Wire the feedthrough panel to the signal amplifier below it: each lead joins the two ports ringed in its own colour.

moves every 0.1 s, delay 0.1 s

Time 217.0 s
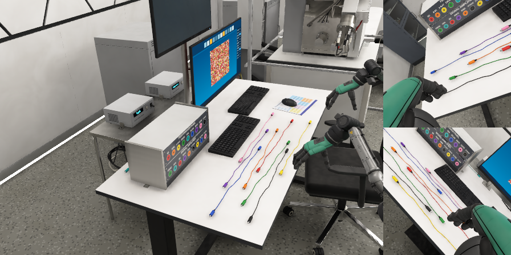C529 R665692634500600499403500522096t515488623i521606624m504606625r487607622l472604602e752698641 L605703538500600500597500477096t515512623i521394624m504394625r487393622l472396602e646693457

hold
Lm500502500
Li498500500m500519499r500511501l500502501
Li496500500m500544485r500542494l502524507
Li495500500m501556462r502564467l506554496
Lm502542456r503552448l507562468
Li498500500m502518468r502524453l504538454
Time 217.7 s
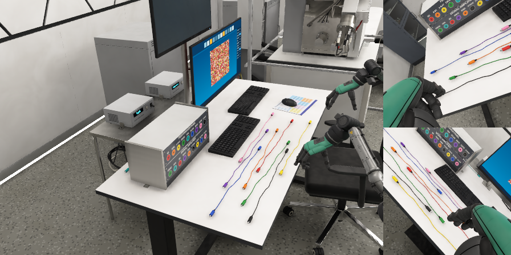C529 R665692634500600499403500522096t515488623i521606624m504606625r487607622l472604602e752698641 L605703538500600500597500477076t515512623i517395624m505447600r488449604l476436606e646693457

Ll502512463
Lm501501494l500499483
Lm500500495r500500498
Rm500498500 Lr500500499
Ri498500500m500481499r500489501l500498501 Ll501500499
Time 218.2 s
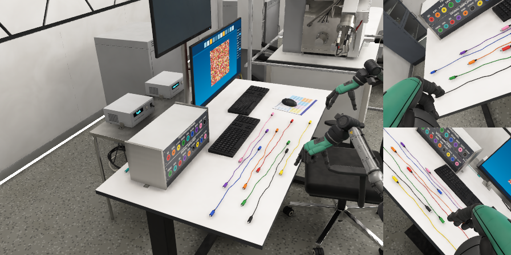C529 R665692634500600499403500522096t515488623i521606624m504606625r487607622l472604602e752698641 L605703538500600500597500477072t515512623i516395624m506456575r490460567l478461560e646693457

Ri496500500m500456485r500458494l502476507
Ri495500500m502444462r502436467l506446496
Rm502458456r503448447l507438468
Ri498500500m502482468r502476456l504462454
Rm501496486l502488462
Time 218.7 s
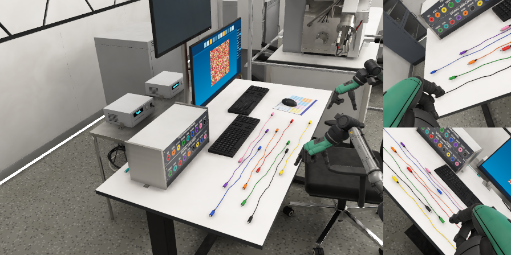C529 R665692634500600499403500522072t515488623i516604624m506545586r490540581l478542587e752698641 L605703538500600500597500477072t515512623i516394624m506456574r490460567l479461560e646693457

Rm500499494l500500484
Rm500500496r500501495l501500494
R501498500m500500497r500500498 L501498500
R502494500r500500498e503494499 L501494500e499499502
R502489499r500500498e505487498 L502488499e500497503
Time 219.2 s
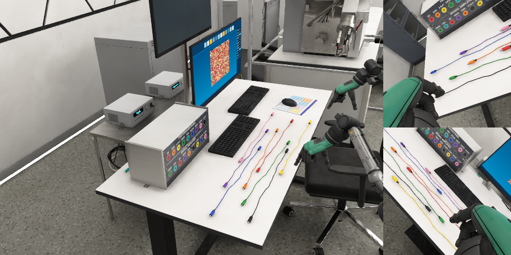C529 R665692634500600499403500522072t515488623i516605624m506544575r490540568l479539560e752698641 L605703538500600500597500477072t515512623i516394624m506456574r490460567l479461560e646693457

R502484499500500501500r500500498e507480498 L503483499500500501500e501493503
R502482499e508476498 L502481499e503488503
R502478500e510471497 L501478500e505483503
R501475500e510467496 L501476500e506481504
R501472500e510464494 L501473500e507479505
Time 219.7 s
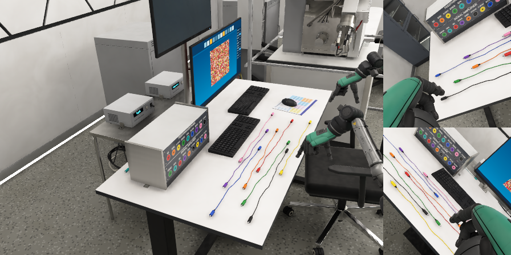C529 R667682633499600499403499522072t515488623i516605624m506544575r490540566l479539559e756687639 L606693538499600500597501477072t515512623i516394624m506456574r490460567l479461560e648687459

R500474499e509466495 L500474500e507479504
R500477500501500501500e508469496 L500477500e507480503
R500477500e508470496 L500477500e507480502
R500480500e507472497 L501480500500500501500e507481501
R500480500e506472497 L500480500e507481501
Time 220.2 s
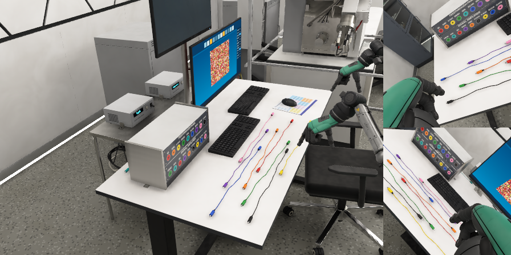C529 R667669633498600500403499522072t515488623i516605624m506544575r490540566l479539559e761669637 L607679538499600500597501477072t515512623i516394624m506456574r490460567l479461560e651676461

R500480500e506472497 L500480500e507481502
R500479500e505471497 L500479500e507481503
R500478500e505470497 L500478499e507479503
R500476500e505469496 L500477500e507478503
R500478500e504471496 L500479500e507479503
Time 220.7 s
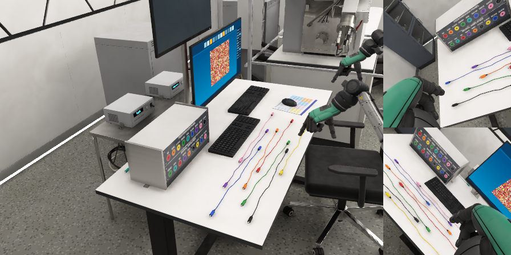C529 R666658633499600500403499522072t515488623i516605624m506544575r490540566l479539559e764654635 L606668538498600500597502477072t515512623i516394624m506456574r490460567l479461560e655666463

R500480500500500500500e504473497 L500481500e506481503
R500481500e504474498 L499481499e506481502
R500479500e504472497 L499479500e506479503
R500479500e503473497 L500479500e506480504
R500478500e502473497 L501479500e506480504
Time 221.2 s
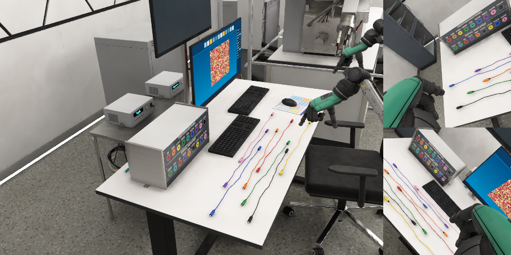C529 R666647633499600500403499522072t515488623i516605624m506544575r490540566l479539559e766639633 L606657538498600500597502477072t515512623i516394624m506456574r490460567l479461560e659655464

R499480500e502474497 L500481500500500499500e506481503
R499480499e502475498 L499481500e505481503
R499479500e501474498 L499479500e505481504
R500478500500500500500e501473497 L500478500e505479504
R500479500e501474497 L500479500e505480503
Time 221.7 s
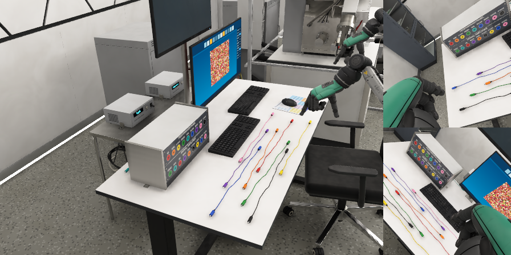C529 R666636633499600499403499522072t515488623i516605624m506544575r490540566l479539559e767625632 L606646538499600500597501477072t515512623i516394624m506456574r490460567l479461560e661644466

R500480500e501477498 L500481499e504482503
R499481500500500500500e501477499 L499481500e504483503
R499480500e501476499 L499481500e504482504
R499478500e501474498 L500479500e504480505
R500478500e500475498 L500479500e504481504
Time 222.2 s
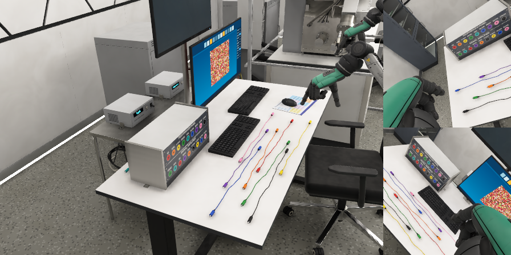C529 R666625634499600499403499522072t515488623i516605624m506544575r490540566l479539559e767612630 L606636538499600500597501477072t515512623i516394624m506456574r490460567l479461560e664635468

R500480500e500477499 L500480500e503483505
R500483500e501479500 L499483500e503484504
R499487500e501481501 L499487500e502487503
R499491500500500499500e500487501 L499491500e501493503
Re499494501 L500496500500500499500e500498504
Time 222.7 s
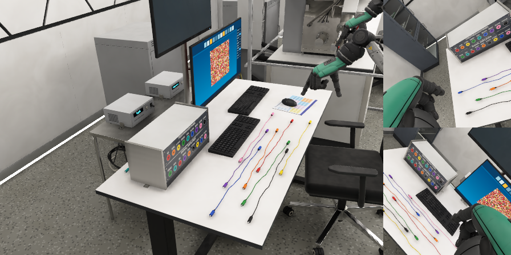C529 R665616634499600499403500522072t515488623i516605624m506544575r490540566l479539559e768600630 L605627538499600500597501477072t515512623i516394624m506456574r490460567l479461560e665626470

Le500502504
R500499500
hold
hold
hold
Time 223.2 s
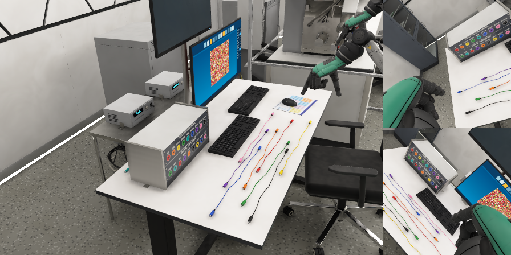C529 R665616634500600499403500522072t515488623i516605624m506544575r490540566l479539559e767599630 L605627538500600500597500477072t515512623i516394624m506456574r490460567l479461560e666626471

hold
B503500499
B506500499
B509499498
B512499497
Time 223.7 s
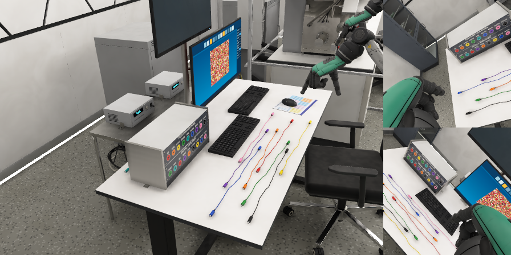C529 R665616634500600500403500523072t515488623i516605624m506544575r490540566l479539559e767599630 L604626539500600500597500477072t515512623i516394624m506456574r490460567l479461560e664626472

B516499496
B520499495
B522498494
B525498494
B527498494
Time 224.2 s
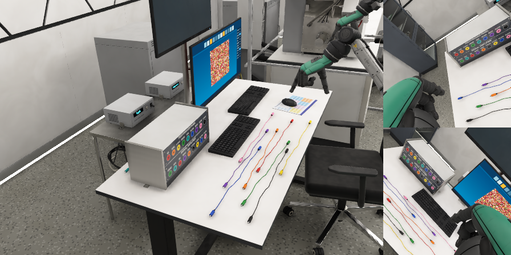C529 R657616638500600500403500524072t515488623i516605624m506544575r490540566l479539559e760599633 L595627544500600500597500475072t515512623i516394624m506456574r490460567l479461560e655626476

B530498493
B532497492
B535497491
B537497491
B539497490
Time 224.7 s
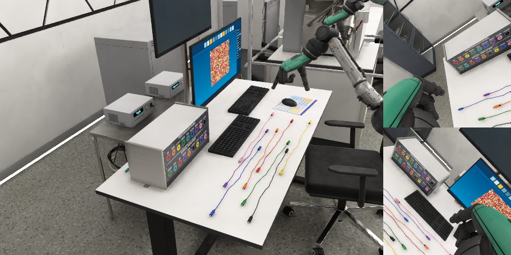C529 R645616646500600500404500527072t515488623i516605624m506544575r490540566l479539559e748599637 L581627554500600500596500472072t515512623i516394624m506456574r490460567l479461560e639626483

B540497490
B542497490
B543497490
B544496489
B544496489
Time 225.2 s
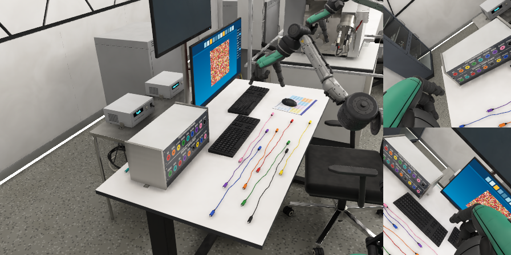C529 R629616657500600499405500531072t515488623i516605624m506544575r490540566l479539559e732599644 L561627567500600500595500469072t515512623i516394624m506456574r490460567l479461560e618626494

B545496489
B545497489
B545497489
B544497489
B543496489
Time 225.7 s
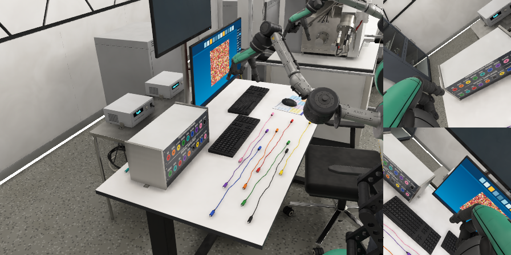C529 R612616669500600499406500534072t515488623i516605624m506544575r490540566l479539559e715599652 L541627582500600500594500465072t515512623i516394624m506456574r490460567l479461560e595626507

B542496489
B542497490
B541497490
B539497490
B537497491
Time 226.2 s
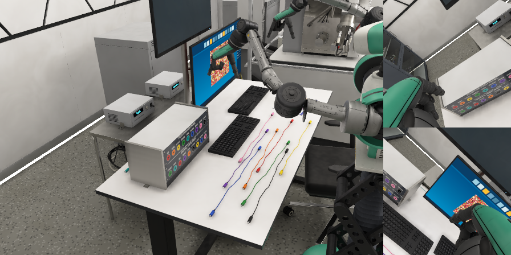C529 R598616682500600499407500538072t515488623i516605624m506544575r490540566l479539559e699599661 L523627597500600500592500461072t515512623i516394624m506456574r490460567l479461560e573626520

B535498492
B532497492
B530497492
B527498493
B525499494
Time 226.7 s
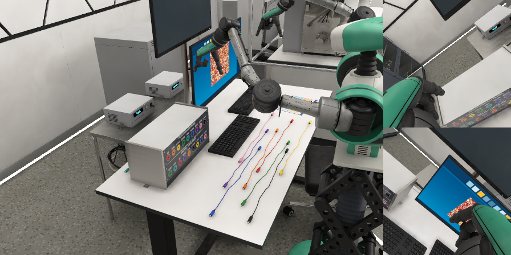C529 R586616691500600499409500541072t515488623i516605624m506544575r490540566l479539559e687599668 L509627609500600500591500459072t515512623i516394624m506456574r490460567l479461560e557626531

B522499495
B519498495
B516499496
B512499497
B509499498
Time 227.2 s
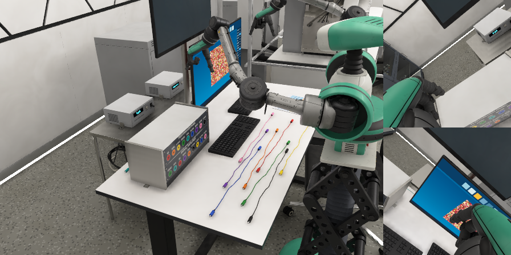C529 R579616697500600499409500542072t515488623i516605624m506544575r490540566l479539559e679599672 L501627617500600500590500457072t515512623i516394624m506456574r490460567l479461560e547626538

B506499498
hold
hold
hold
hold
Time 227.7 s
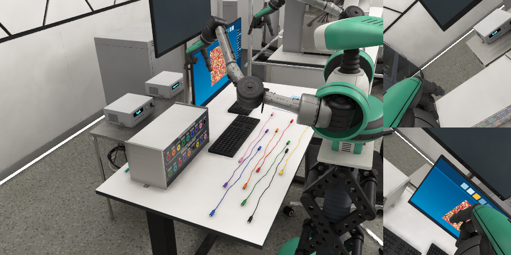C529 R578616699500600499410500543072t515488623i516605624m506544575r490540566l479539559e677599673 L499627618500600500590500457072t515512623i516394624m506456574r490460567l479461560e544626540

hold
hold
R501509503501500499500t500502501i500498501 L503508501499500500500t500498501i500502501e498501496
R504520506502500499500t500507501i500493501 L507518502498501501500t500493501i500507501e496505491
R506531510504500499500t500512501i500489501e506510504 L512527503497502502500t500488501i500511501e495512491
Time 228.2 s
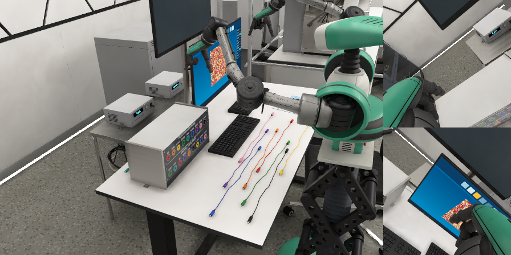C529 R579618699501600500410501543070t515489623i516604624m506544575r490540566l479539559e678599674 L500629618500600499590500457071t515511623i516396624m506456574r490460567l479461560e544626539

R508539513505500498500t500514501i499488501e510525509 L514535504495502502500t500486501i500512501e495519493
R509543516506500497500i499487492 L517538505494503503500i500513492
R509549517506501497500i500487487 L518544506493503503500i500513487
R509551518508501497500t500501497i501488483 L520547506493504503500t500499497i501512483
R510550517508501496500t500504493i501490489 L519546505493504504500t500496493i501510489
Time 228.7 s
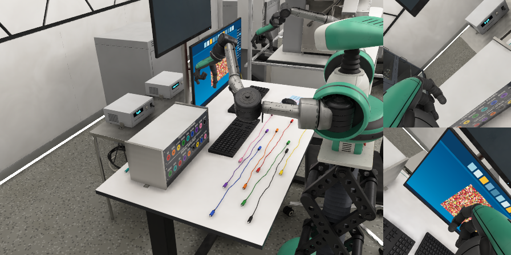C529 R583640707505599510410500543044t515504625i515582616m506544575r490540566l479539559e683612678 L508649620494599489588500452044t515496625i516418615m506456574r490460567l479461560e542635536

R509544514507500496500t500510486i501490495 L517540504493504504500t500490486i501510495
R507537511507500497500t500511484i501490499 L515534504493503503500t501489484i501510499
R506535510507500497500t501510488i502489500 L514532504494503503500t501490488i501511500
R506541512507500496500t501509494i501495500 L516538505493503504500t501491494i501505500e502511502
R511549517508501495500t501509498i500496500 L519543506492504505500t500490498i500504500
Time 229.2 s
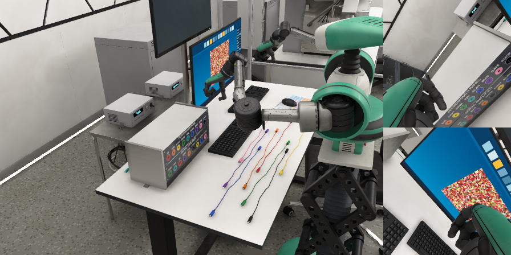C529 R587662714510597523410499543022t516517608i518566608m506544575r490540566l479539559e682642683 L516669622486597479585500447022t517483608i517434608m506456574r490460567l479461560e542645536

R511550518510501495500t501511499i500498500 L521546506491504505500t501489499i500502500
R511551518510501495500 L522547505492505505500
R511550517510500495500t500503498i501492497m500500499r500501499 L521547505492505506500t500497498i501508497m500500499r500499498l500500499
R510550517510500495500t500497500i500499500m500500499r500501500 L521547506492505506500t500503500i500501500m500500501r500500499l500500499
R510550518510500495500t501501500i500501500m500499500e510514490 L522546506492504506500t500499500i500499500l500501500
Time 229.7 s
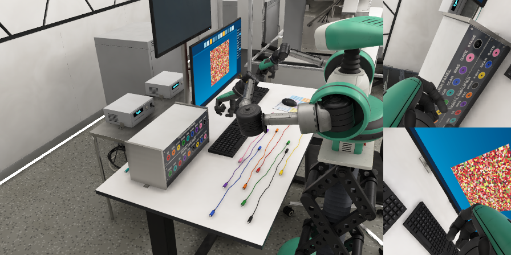C529 R593688724519591538410500544008t517529606i518560607m506544574r490540566l479539559e685663678 L527693624474590466580501440008t517471606i518440607m506456573r490460566l479461559e545653540

R510550519509500496500t501506498i501496498m500500499r500500499l500500499e509511491 L522546506492504506500t501493498i501504498m500500499r500500499l500500499e512514517
R511550519509501496500t502516494i503487493m500500497r500500497l500500498 L522546506492504506500t500499500i500498500m500501500r500500501l500500501e513514518
R511550519509501496500t500500501i500501500m500500501r500499500l500500501 L522546506493504506500t500500501m500501500e516518518
R510551518508500496500t499496503i498507503m500500502r500500501l500500501 L522547505493504505500m500500501r500500501e520527516
R509550517508500497500m500500502 L521546505494504505500e525534513
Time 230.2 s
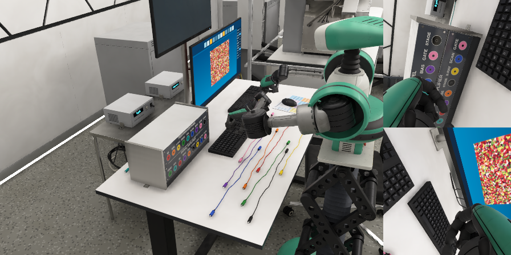C529 R599714734527582551411501545000t518536604i520556605m506543573r490540565l479539559e688670673 L538717627462581456576500435008t517470606i518437607m506457574r490460566l478461560e552662549

R509549515507500497500 L519546504494504505500e528537509
R508547514506500497500t500499500 L516543503495503504500e529535507
R506542511505500498500 L511537502497503503500e526530504
R504535507504500499500 L508532501498502503500e524525502
R502527504503500500500 L504525500499501502500e520519501
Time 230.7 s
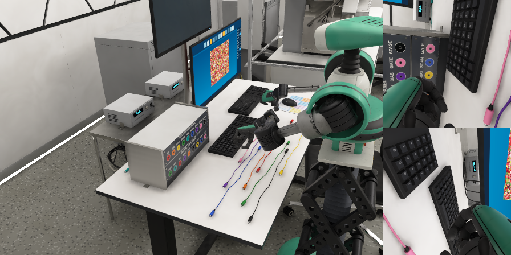C529 R604738742531574559411501546008t517530606i518563608m506543574r490540566l478539559e685680668 L545739629454574451572500431008t517470607i518436607m506457574r490460566l478461560e566679554

R501520502 L502518500e513512501
R500510501 L501509500
R500503499500500500500
L500500500
hold
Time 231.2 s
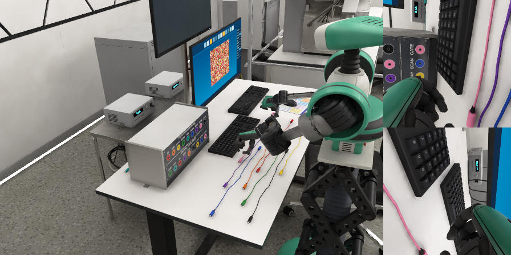C529 R604745742531573561411500546008t517530606i518563608m506543574r490540566l478539559e683684666 L546745629453573451572500430008t517470607i518436607m506457574r490460566l478461560e572685554

R500500500
hold
R501503501 L501502502500501500500t500499499
R503509502 L502508505500502500500t500496498i500503499m500500499r500500499l501500499
R505516502500499500500 L504514507500504500500t500499499i499500500m499500500r500499500
R505520502 L505518507499505500500t500497499i500503499m500500499r500500499e514508503
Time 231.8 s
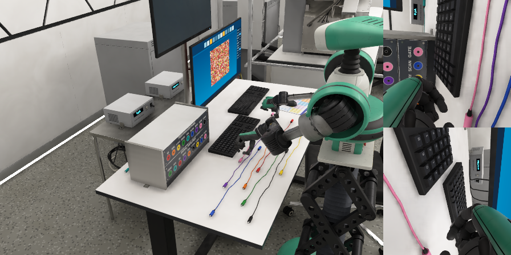C529 R605748743531573561411500546008t517530606i518563608m506543574r490540566l478539559e682685665 L547748630452573452570500429006t517468606i518437607m506457574r490460566l479461560e573685555

R505520502 L505518506499505500500t501495498i501505498m500500497r500500497l500500497e515509503
R503517501 L503516504t501493497i501507497r500500497l501500497
R502513501500499500500 L501512503t500501501i500499501m500500502r500500501l500500501
R501510500 L500510501m500500502r500500502l500500502
R500506500 L501506500m500500502
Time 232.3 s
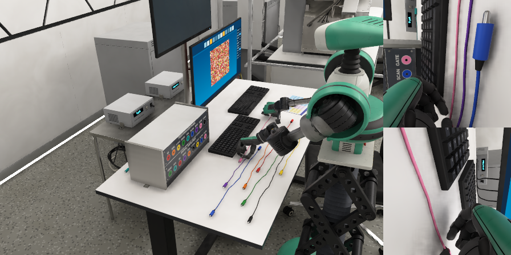C529 R607757744530573561410500544008t517530606i518563608m506543574r490540566l478539559e680688663 L548756633449573454567499425000t518464604i519441606m506457573r490460564l479461558e579688557

Lm500500501r500500501l500500501
L500502500t500502501
L500502500i500500501
hold
Rt500504500i500496500 Lt500497501i500502501
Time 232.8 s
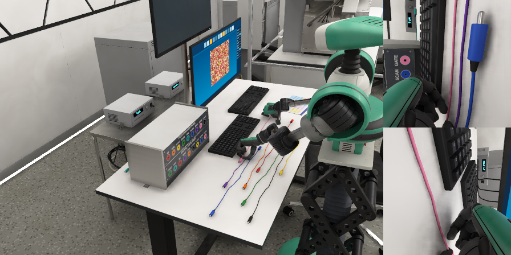C529 R606758744530573561410500544008t517530606i518563608m506543574r490540566l478539559e680689663 L548756633449573454567500425004t517467606i518439607m506457574r490460566l479461560e580688558

R500502501t500505500i500495500 L501501500t500496501i500504501
L502501500
R501502500i500495500 Lt501497500i501505500
L502502499i501505500
Rt500501500i500495500 Li500505500
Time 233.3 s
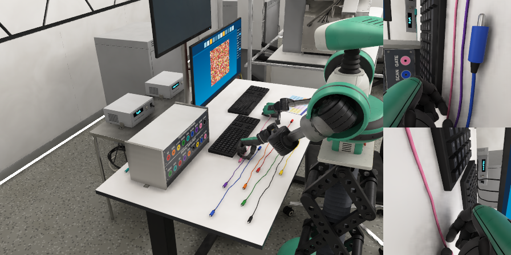C529 R606758744530573561410500544001t517535606i518559608m506543574r490540566l478539559e680689663 L548756633449573454567500425000t517463607i518442608m506457574r490460566l479461560e580688558

Rt500502500i500495500 Lt500498500i500505500
Lt500498500i501505500
Rt500503500i500495500 Lt500497500i501505499
Lt500496500i501505499
R502502500t500503500i500496500 L501502499t500495500i501505499
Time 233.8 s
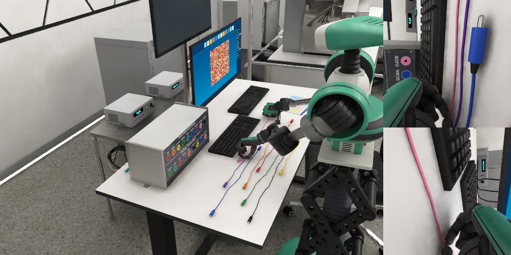C529 R606758744530573561410500544000t517538606i519554608m506543574r490540566l478539559e680689663 L549756633449573454567500425000t518461607i519447608m506457574r490460566l479461560e580688558

R502500500t500504500i501495499 L501500499
R501497500t500504500 L500497499t500497498i500503498
R501492501t500505499i501495498 L500492499t501494495i501507495m500500498r500499498l500500498
R500486501t500503498i500497498 L499487499t501491494i501509494m500500497r500500497l501500497
R500482500t501505496i501494496m500500498r500500498l501501498 L500483499t501493496i501507496m500500497
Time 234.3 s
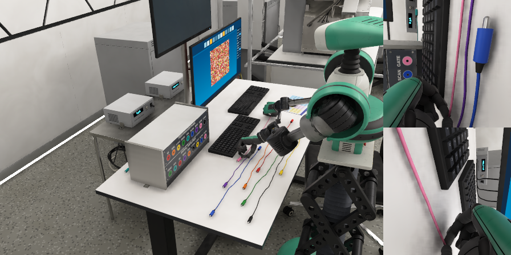C529 R607756744530573561410500544000t517539608i519553609m506543574r490540566l478539559e681688663 L549754633449573454567500425000t518460607i519447608m506457573r490460565l478461559e579688557

R500483499t501507495i502492495m500500497r500500497 L500484499t500495497i501505497m500500497r500500497l501499497
R500490500m500500497l501501497 L500490500m500500497r500500497
R500497500m500500497r500500497 L500496500m500500497l500500498
Rt500508496m500500497r500500497l500500498 Lm500500497r500500497l500500498
Rm500500497l500500498 Lm500500497r500499498
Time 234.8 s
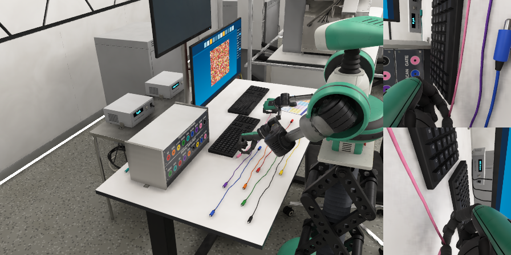C529 R607750744530573561410500544000t519539607i523552608m506543570r490540562l479540556e683685665 L549749633449573454567500425000t518460607i519447608m506457568r490460561l479460555e577687556

Rm500500497r500500497l500500498 Ll500499499
Rm500500497l500501498 Lm500499498r500499499l500499499
Rm500500497r500501497l500501498 Lr499499499
Rm500500497l500501498
R496496498500499499500t500508495r500501498l500501498 L498497500501501499500
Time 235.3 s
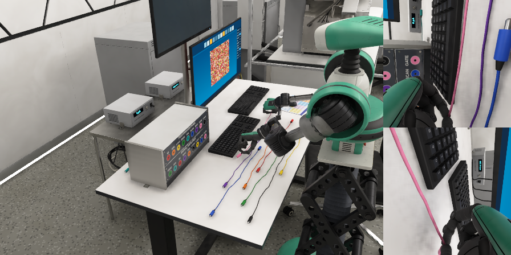C529 R607750744530573561410500544000t519540607i523552608m506543565r490541558l478541553e683685665 L549749633449573454567500425000t517460607i519447608m506456565r490459559l478459553e576687556

R491491495501498499500m500501498r500501498 L493491501503504499500
R483485489501495498500t500509495i498492495 L488487500505507498500
R477481482501492497500m500501499r499501499 L486486499506509496500
R471480475502489495500r499501499 L486486497507511495500
R467482469503486494500 L486487496507513495500
